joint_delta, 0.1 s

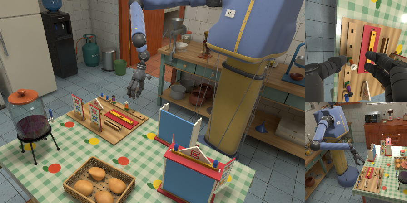R joints 71 61 -101 117 -49 -32 118, 666 -304 151, 34 12 -93, 89 27 36, 40, tips 0 -32 176, 15 30 178, -15 30 178. Torso joints 900. Base. Camera 1374 648 880, -57 -62 -55, -76 65 6

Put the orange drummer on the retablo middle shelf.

R534461503407381608545499t500500500i500500500m500500500 B500500500
